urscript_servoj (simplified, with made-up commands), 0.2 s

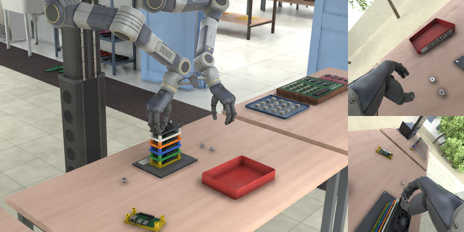R joints -10 87 -128 77 -88 89 -6, 404 -49 960, 0 0 -100, 5 -100 0, 9, tips 14 34 124, 23 59 125, 7 59 125, -10 43 56, -22 42 51. L joints 65 78 -137 105 9 -40 94, 428 268 917, 0 0 -100, -100 -2 0, 48, tips 15 -15 124, 24 -78 125, 7 -78 125, -10 -40 66, -21 -39 59. Torso joints 734. Base. Camera 1619 -1250 1686, -64 67 -37, 72 69 1
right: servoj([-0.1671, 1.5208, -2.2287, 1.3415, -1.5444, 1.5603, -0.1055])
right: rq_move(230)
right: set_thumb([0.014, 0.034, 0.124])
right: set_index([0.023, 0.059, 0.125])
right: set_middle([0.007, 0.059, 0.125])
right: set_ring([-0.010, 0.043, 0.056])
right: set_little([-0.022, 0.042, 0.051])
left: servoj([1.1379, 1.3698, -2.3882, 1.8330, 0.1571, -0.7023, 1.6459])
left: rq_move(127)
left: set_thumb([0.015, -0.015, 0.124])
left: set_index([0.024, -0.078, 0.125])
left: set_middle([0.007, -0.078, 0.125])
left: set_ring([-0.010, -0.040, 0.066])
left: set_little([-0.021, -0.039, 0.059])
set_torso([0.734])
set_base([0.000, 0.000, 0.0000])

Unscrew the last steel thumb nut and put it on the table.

right: servoj([-0.1677, 1.5201, -2.2280, 1.3391, -1.5416, 1.5623, -0.1019])
right: rq_move(255)
right: set_thumb([0.014, 0.044, 0.121])
right: set_index([0.023, 0.055, 0.124])
right: set_middle([0.007, 0.055, 0.124])
right: set_ring([-0.010, 0.044, 0.056])
right: set_little([-0.021, 0.041, 0.051])
left: servoj([1.1392, 1.3696, -2.3888, 1.8335, 0.1559, -0.7016, 1.6462])
set_base([0.000, 0.000, -0.0001])
